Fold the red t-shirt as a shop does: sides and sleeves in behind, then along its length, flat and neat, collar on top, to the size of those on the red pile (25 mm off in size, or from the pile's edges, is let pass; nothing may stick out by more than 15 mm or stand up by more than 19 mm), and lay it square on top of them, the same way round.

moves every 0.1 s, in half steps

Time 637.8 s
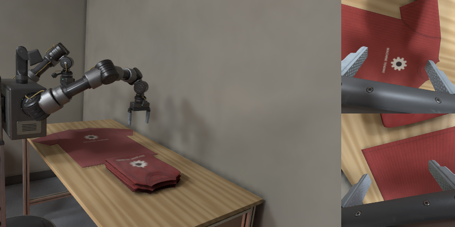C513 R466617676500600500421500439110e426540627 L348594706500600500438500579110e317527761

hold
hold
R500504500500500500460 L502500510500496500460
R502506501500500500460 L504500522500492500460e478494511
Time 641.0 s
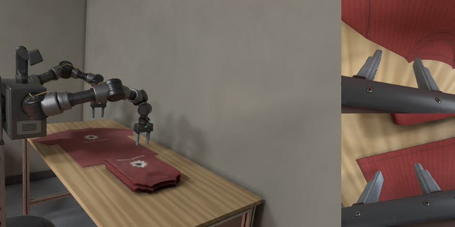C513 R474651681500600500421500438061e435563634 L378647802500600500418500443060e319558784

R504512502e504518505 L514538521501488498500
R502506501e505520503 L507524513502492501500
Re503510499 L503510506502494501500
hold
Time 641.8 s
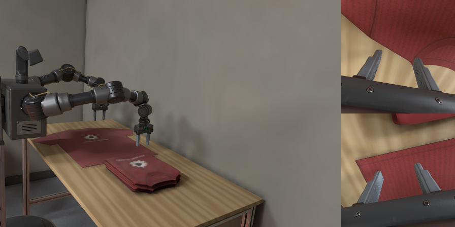C513 R475652681500600500421501438061e436566634 L379652804500600500421500438060e322564784

R500508500 L500508500
R500516500 L500518500
R500530500500502500500 L500532500
R500542500 L501542498
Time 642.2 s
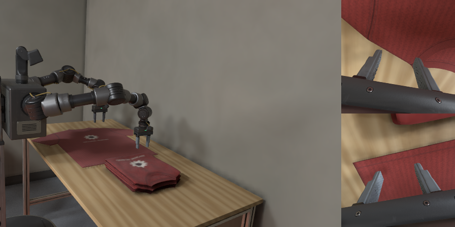C513 R475657681500600500421500439061e437568635 L379657804500600500421500438060e323566784

R500548500 L502546496498502499500e501542512
R500544500 L501546498e501544512
R498534499499500502500 L500536500e503534506
R498522499 L500524500e500522504
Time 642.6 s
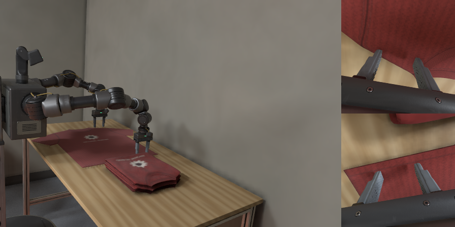C513 R475665681500600500421499439061e438574636 L380665804500600499421500439060e324574786

R501512498 Le498512504
hold
R498500499
L500500500
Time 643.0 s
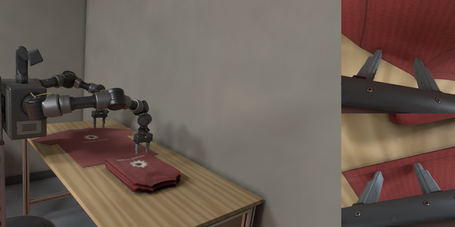C513 R475666681500600500421499439061e438575636 L379666804500600500421500439060e324576786

hold
hold
R500502500 L500502500
R500504500 L500504500
R500506500 L500506500
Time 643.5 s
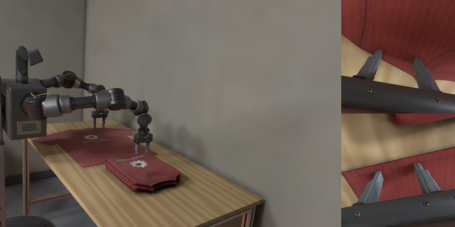C513 R475667681500600500421499439061e438576636 L380667804500600500421500439060e324576786

R500506500 L500506500
R500506500 L498506499
R500506500 L498506499
R500506500 L500506500
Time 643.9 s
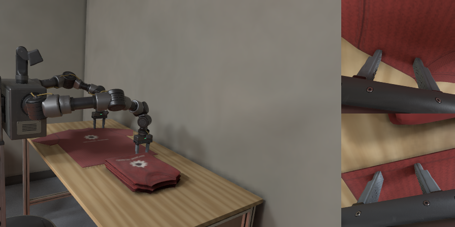C513 R475668681499600500421499439061e438577636 L379668804500600500421500439060e324577786

R500506500 L500506500
R500506500 L500506500
L500506500
R500506500 L500508500
hold
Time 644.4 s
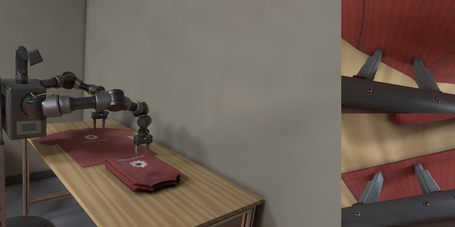C513 R475669681500600500421500439061e438577636 L380669804500600500421500439060e324577786

L500506500
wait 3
R500508500
hold
hold
R500506500500500500494 L500508500500500500494
hold
hold
L500506500
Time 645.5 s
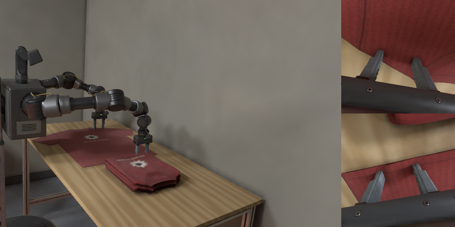C513 R475669681500600500421500439055e438577636 L379669804500600500421500439054e324577786

hold
R500508500
R500508500500500500495 L500508500500500500495
hold
R500506500499500502495
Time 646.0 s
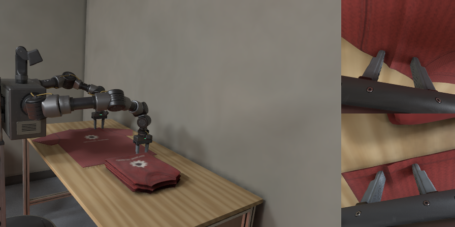C513 R475669681500600500421500439050e438577636 L379669804500600500421500439049e324577786

hold
R502508501500500500494 L502506501500500500494
hold
hold
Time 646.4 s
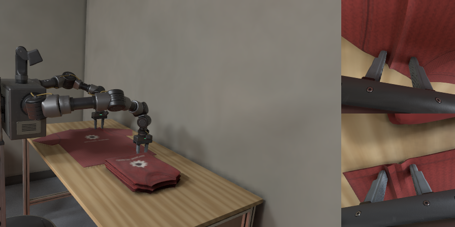C513 R475669681500600500421500439044e438577636 L379669804500600499421500439044e324577786

hold
R500506500500500500495 L499508502502500501495
hold
hold
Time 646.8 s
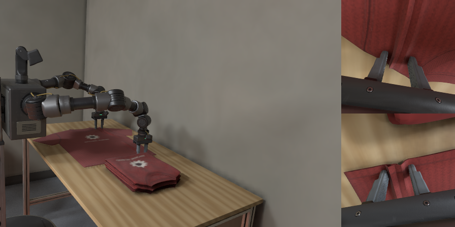C513 R475669681500600500421500439039e438577636 L379669804500600500421500439039e324577786

R502508501
R502508501499500502495 L502506501500500500495
hold
L502508501
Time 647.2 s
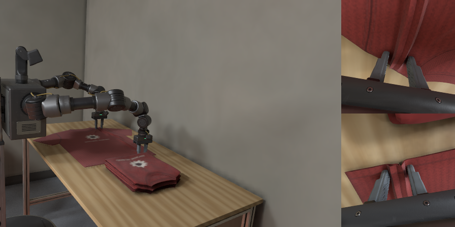C513 R475669681500600500421500439035e438577636 L379669804500600500421500439034e324577786

R500506500
R500506500500500500495 L502508501500500500495
R500508500
hold
